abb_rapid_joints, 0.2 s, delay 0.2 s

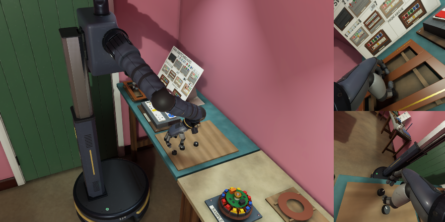R joints 32 70 -72 92 97 -80 -139, 275 -403 870, 0 0 -100, -89 46 0, 36, tips 15 21 124, 23 72 126, 6 72 125, -10 40 66, -21 39 60. L joints -32 13 3 114 10 -45 5, 325 276 819, 0 0 -100, -100 -2 0, 12, tips 17 -27 106, 18 -63 107, 6 -43 72, -10 -40 64, -21 -39 57. Torso joints 860. Base. Camera -242 -1384 1853, 35 74 -57, 91 -41 3
T_ROB_R: MoveAbsJ [32.1,70.1,-72.0,92.0,96.8,-80.0,-138.6], vmax, fine, tool0;
T_ROB_R: g_MoveTo 36.4;
T_ROB_R: Set_thumb [14.9,20.9,124.1];
T_ROB_R: Set_index [23.4,72.1,125.5];
T_ROB_R: Set_middle [6.4,72.3,125.3];
T_ROB_R: Set_ring [-9.7,40.4,65.8];
T_ROB_R: Set_little [-21.1,39.0,59.6];
T_ROB_L: MoveAbsJ [-32.1,12.6,3.0,114.0,9.6,-45.0,4.8], vmax, fine, tool0;
T_ROB_L: g_MoveTo 11.9;
T_ROB_L: Set_thumb [17.2,-26.5,106.2];
T_ROB_L: Set_index [17.9,-63.4,107.2];
T_ROB_L: Set_middle [6.2,-43.4,71.6];
T_ROB_L: Set_ring [-9.8,-40.0,63.8];
T_ROB_L: Set_little [-20.9,-39.4,57.5];
Set_torso [859.6];
Set_base [0.0,0.0,0.0];

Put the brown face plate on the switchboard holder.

T_ROB_R: MoveAbsJ [32.0,70.2,-72.0,92.1,96.8,-80.0,-138.6], vmax, fine, tool0;
T_ROB_R: Set_thumb [15.0,20.9,124.1];
T_ROB_R: Set_index [23.4,72.0,125.6];
T_ROB_R: Set_middle [6.2,73.1,125.4];
T_ROB_R: Set_ring [-9.8,40.5,65.9];
T_ROB_R: Set_little [-20.9,39.0,59.7];
T_ROB_L: MoveAbsJ [-32.6,12.8,3.3,116.2,9.7,-46.7,5.0], vmax, fine, tool0;
T_ROB_L: g_MoveTo 0.0;
T_ROB_L: Set_thumb [17.2,-34.5,103.2];
T_ROB_L: Set_index [18.9,-55.4,104.2];
T_ROB_L: Set_middle [6.2,-43.4,66.9];
T_ROB_L: Set_ring [-9.7,-39.9,59.2];
T_ROB_L: Set_little [-20.8,-39.5,54.1];
